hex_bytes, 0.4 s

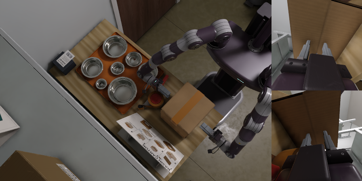R 93 1687 503, 72 -1 -69, -2 -100 0, 45. L 302 1691 296, -71 -1 70, 0 100 1, 45. Base. Camera 2649, -6 95 30, 100 7 0

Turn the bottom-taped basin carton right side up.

7FE7879837FC80381A84D7FB85D9007F97FC7F3867800800800
